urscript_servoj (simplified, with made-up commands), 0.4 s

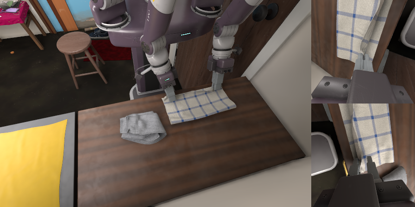R joints -31 30 32 131 0 -41 -60, 327 -28 148, 40 24 -89, 92 -3 40, 22. L joints -4 23 43 134 0 -48 -85, 326 174 151, 47 -3 -88, -88 -4 -47, 4. Torso joints 670. Base. Camera 626 -180 643, -49 14 -86, 25 97 2
right: servoj([-0.5417, 0.5243, 0.5643, 2.2867, 0.0004, -0.7157, -1.0536])
right: rq_move(195)
left: servoj([-0.0621, 0.4058, 0.7575, 2.3332, 0.0046, -0.8441, -1.4843])
left: rq_move(244)
set_torso([0.670])
set_base([0.000, 0.000, 0.0000])

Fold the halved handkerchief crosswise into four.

right: servoj([-0.5169, 0.4266, 0.5139, 2.3518, -0.0022, -0.6256, -1.0676])
right: rq_move(194)
left: servoj([-0.0483, 0.3084, 0.6800, 2.4090, -0.0082, -0.7321, -1.4566])
left: rq_move(196)
